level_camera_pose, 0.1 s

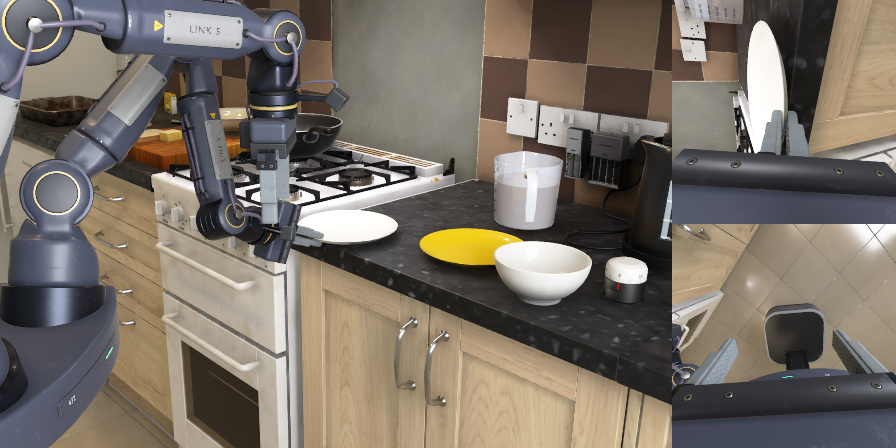R -84 294 1013, 0 100 0, -7 0 -100, 110. L -42 476 1385, 70 37 61, -28 93 -25, 5. Camera 1398, 0 31 95, 100 0 0
R479574503500600500493500400110 L489619596570537561472593475005

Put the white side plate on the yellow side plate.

L489619597570537561472593475000
